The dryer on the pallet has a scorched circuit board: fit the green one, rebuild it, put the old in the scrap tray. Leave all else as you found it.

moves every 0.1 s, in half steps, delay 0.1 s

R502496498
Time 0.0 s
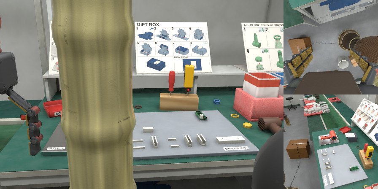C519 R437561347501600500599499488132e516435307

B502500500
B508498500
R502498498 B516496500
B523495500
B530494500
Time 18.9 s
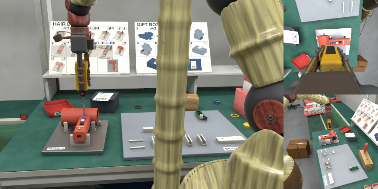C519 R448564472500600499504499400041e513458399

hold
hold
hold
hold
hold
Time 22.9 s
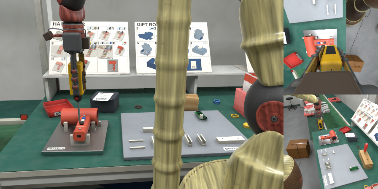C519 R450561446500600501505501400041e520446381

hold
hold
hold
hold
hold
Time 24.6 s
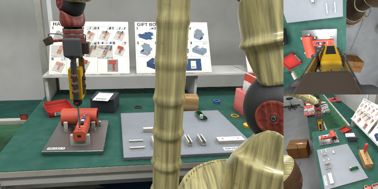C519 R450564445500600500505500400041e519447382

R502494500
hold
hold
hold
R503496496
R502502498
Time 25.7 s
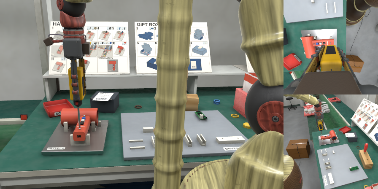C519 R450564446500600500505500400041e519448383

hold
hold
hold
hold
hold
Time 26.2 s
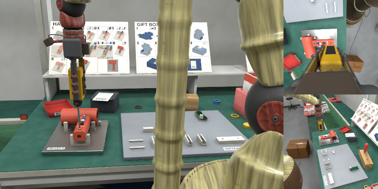C519 R449565446500600499505499400041e518448383

hold
hold
hold
R505508497
hold
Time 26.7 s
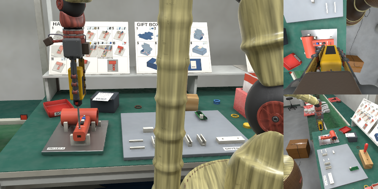C519 R449564446500600499505499400041e518448383

hold
R503508496
hold
hold
R505508497
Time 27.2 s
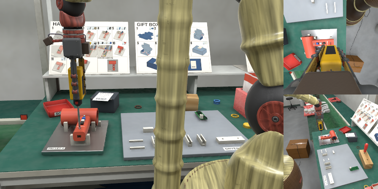C519 R449564446501600500505499400041e519448383

hold
hold
R505508497
hold
hold
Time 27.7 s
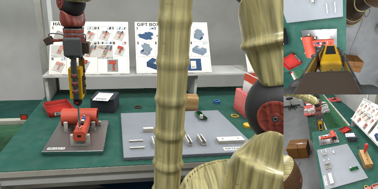C519 R449564446500600500505500400041e519448383

R503508496
hold
hold
hold
hold
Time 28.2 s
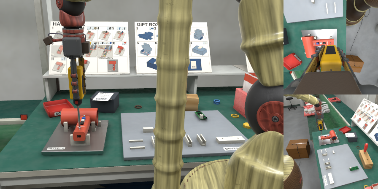C519 R449564446500600500505500400041e519448383

R505508497
hold
hold
hold
hold
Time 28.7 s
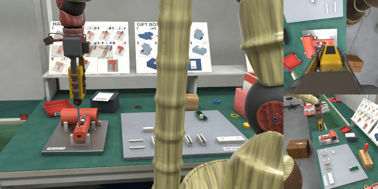C519 R449564446500600500505500400041e519448383

hold
hold
R505492497
R505474497
R506454499
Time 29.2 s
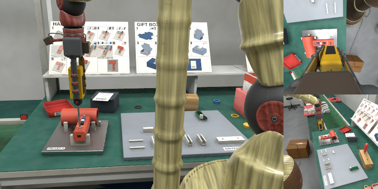C519 R449563446500600500505500400041e519448383

R514442502
R528448514
R546460529500502500500
R566478546
R579488558500502500500
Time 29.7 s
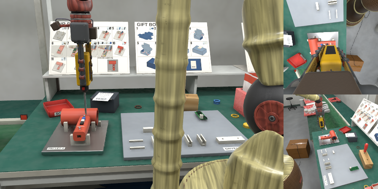C519 R457552451500600500504500400041e525444381

R586492561500502500500
R590492562500504498500
R592494562
R590494564502502498500
R590494564502502500500
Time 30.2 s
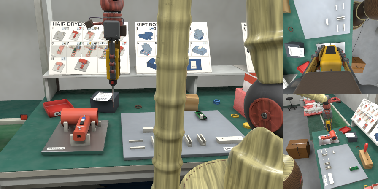C519 R480552468500600499502499400041e533443386

R590494564502502500500
R590496562502504498500
R590496564
R590496566
R588494565500502498500
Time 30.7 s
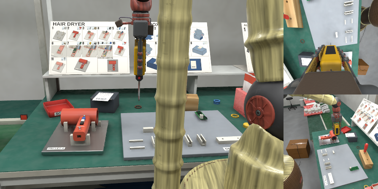C519 R504552486500600500500500400041e541445394

R585494567500504500500
R585496571
R585498571502502498500
R582498573502502498500
R578496574502502498500
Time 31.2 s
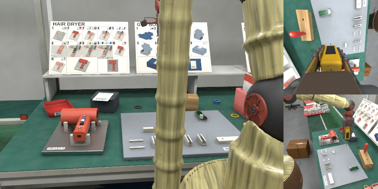C519 R526552505500600499497499400041e548450406

R576496576502504500500
R576498578
R575498580502502498500
R573498579502502498500
R572500577
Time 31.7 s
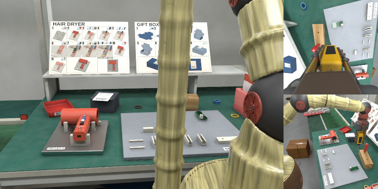C519 R547553527500600499495499400041e556462422

R565504568502504500500
R555510554
R541518540
R527526526
R514528512
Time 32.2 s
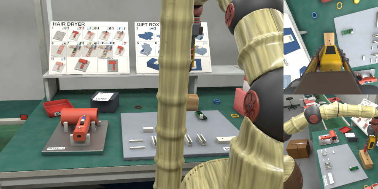C519 R560556542500600499493499400041e562479437

R506524501
R503512496
hold
hold
hold
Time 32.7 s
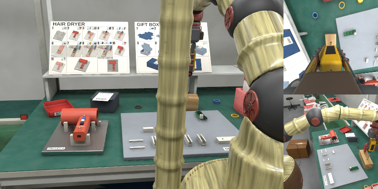C519 R562562545500600500493500400041e563483439

hold
hold
R501494494
R501494492
hold
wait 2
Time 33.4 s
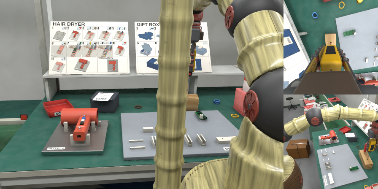C519 R562562544500600500493500400041e563482438

hold
hold
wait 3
R501502494
R501512494
R501516494
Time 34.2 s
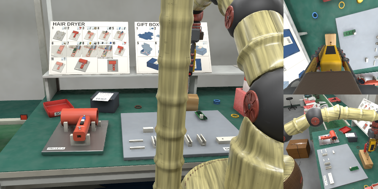C519 R562563544500600500493500400041e563482438

R503514494
R503512494
R503510496
hold
hold
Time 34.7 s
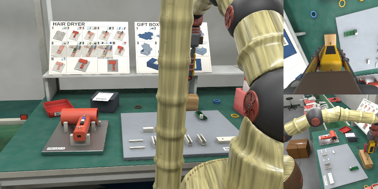C519 R562568544500600500493500400041e563483439

hold
hold
R503508494
R503522494
R503534496
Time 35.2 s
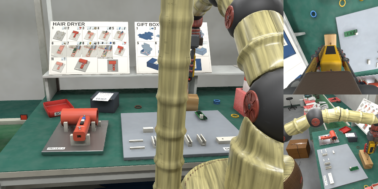C519 R562570544500600500493500400041e563483439

R501536496
R501538494
R503530494
R503518494
R503514494498500500521
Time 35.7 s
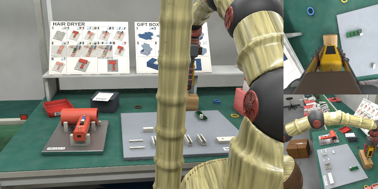C519 R562580544500600500493500400041e563486440

hold
hold
hold
R501498496500500500500
hold
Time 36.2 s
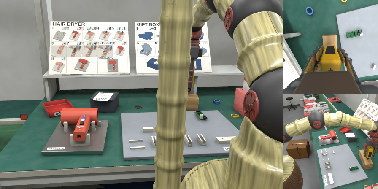C519 R562582544500600500493500400058e563488441

hold
hold
hold
R503480494
R503462496
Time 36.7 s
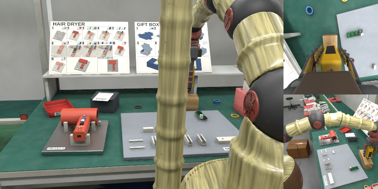C519 R562582544500600500493500400062e563488441

R502440498
R503428496
R501418496
R501418496
R500422498
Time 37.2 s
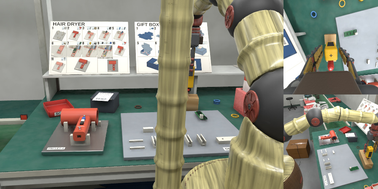C519 R562565544500600500493500400062e563483439

R501434496500500500493
R495450491
R486464484500496500500
R470476473498488500500
R455484463500478500500
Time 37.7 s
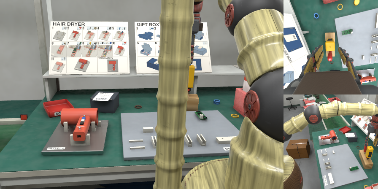C519 R559552542500600500495500400056e562479437

R436494450500470500500
R424502440500466500500
R416510437500464500500
R416516437500462500500
R416520437498462502500
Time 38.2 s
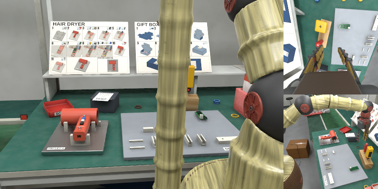C519 R540553529501600501524500403055e554466426

R416520437498464502500
R416520437500464502500
R416520437500462500500
R416520435500462500500
R416520437498462502500
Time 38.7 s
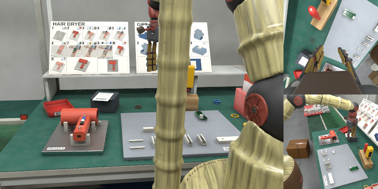C519 R516559513501600500556500417055e544459416

R416520437498464502500
R416522439500464502500
R416520437500462500500
R416520435500462500500
R414520437500464502500
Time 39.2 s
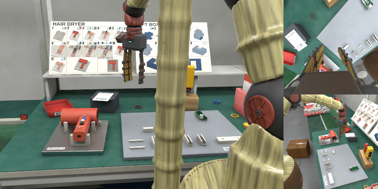C519 R493566497501600500581499442055e534457409

R416520437500464502500
R416522437498462502500
R416522439498462502500
R416522439500464502500
R418522440500464502500
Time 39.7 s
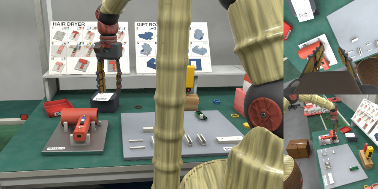C519 R469573481501600500596499473055e524457403

R425520443500464502500
R435522448500466500500
R451522461500472502500
R464524472500480502500
R477530480
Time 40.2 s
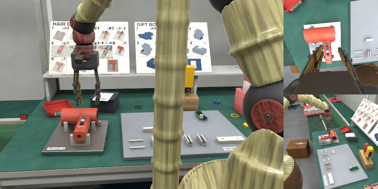C519 R452580469501600500600499503055e514460399

R482536483
R492534489
R499526494
R503512496
hold
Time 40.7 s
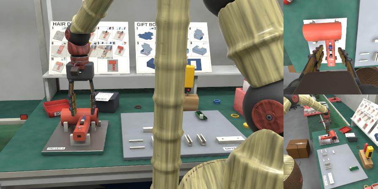C519 R448589466501600500600499505055e510465400

hold
hold
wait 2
R502498498
R502496500
hold
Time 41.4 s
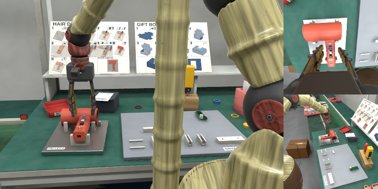C519 R448589466500600500600500505055e510465400

hold
hold
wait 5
R500510498500498500500
R500522498
R501528496
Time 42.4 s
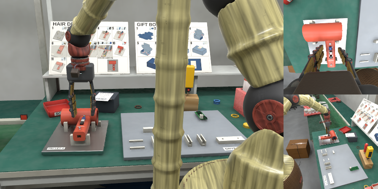C519 R448591467500600500600500506055e509465401

R501526496
R503524496
R502518498
R502508498
hold
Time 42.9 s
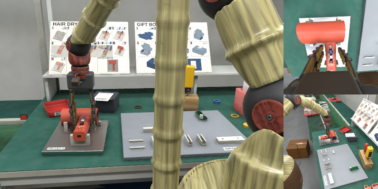C519 R448598467501600499600499506055e507469403

hold
R503494496502500500477
hold
hold
hold
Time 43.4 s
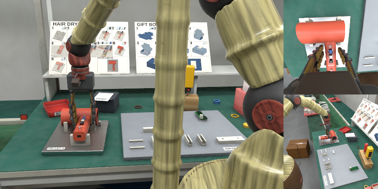C519 R448598466500600500600500506055e507469402

hold
hold
hold
hold
hold
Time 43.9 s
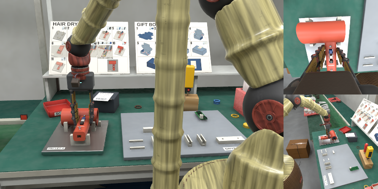C519 R448598467500600500600500506041e507469402

hold
R502480498
R502462498
R502444498500500502500
R506438499
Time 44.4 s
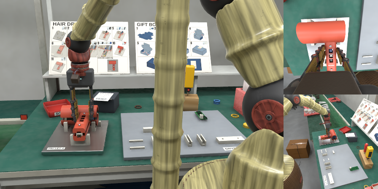C519 R448593467500600500600500506041e508467401

R518440505
R537450511
R562466519
R583476526500498500500
R598486532
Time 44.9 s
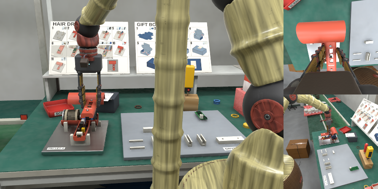C519 R457581470499600500600501506041e515460399

R604492535500498498500
R604500535500498498500
R604506533500498498500
R604510533500498498500
R604516533502498498500
